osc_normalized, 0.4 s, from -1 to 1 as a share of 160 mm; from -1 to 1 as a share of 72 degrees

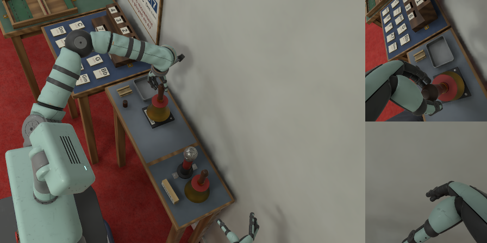R 543 -250 372, 20 93 -31, 98 -20 6, 81, tips 13 -10 103, 18 89 104, 3 90 105. L 542 358 206, 23 -40 -89, 44 -77 46, 37, tips 13 -14 105, 18 -64 105, 3 -64 105. Base. Camera 167 -432 1416, 28 44 -85, 92 -36 12

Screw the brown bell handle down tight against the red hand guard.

[0.000, 0.002, 0.001, 0.000, 0.000, 0.000, -1.00, 0.000, 0.000, 0.000, 0.000, 0.000, 0.000, 0.000, 0.000, 0.000, 0.000, 0.000, -0.003, 0.007, 0.001, -0.023, 0.33, 0.001, -0.039, 0.000, -0.006, 0.027, 0.000, 0.000, 0.026, 0.001, 0.000, 0.000, 0.000]
